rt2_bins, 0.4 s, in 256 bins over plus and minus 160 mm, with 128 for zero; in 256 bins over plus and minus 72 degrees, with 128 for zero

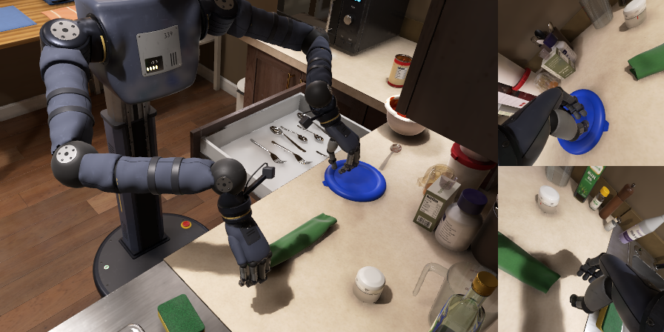R 658 -134 986, -21 0 -98, 98 2 -21, 38, tips 15 20 125, 21 74 125, 4 73 126, -12 74 122, -28 75 109. L 546 305 970, -1 4 -100, -96 -27 0, 8, tips 16 -37 123, 21 -58 125, 4 -61 125, -12 -60 121, -28 -62 109. Base. Camera 1074 -555 1741, -56 54 -63, 65 76 7

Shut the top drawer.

0 128 128 128 128 128 128 152 128 128 128 128 128 128 128 128 128 128 128 128 128 128 128 73 180 119 132 116 145 233 128 133 129 128 126 129 128 128 129 128 128 128 128 128 128 128 128 128
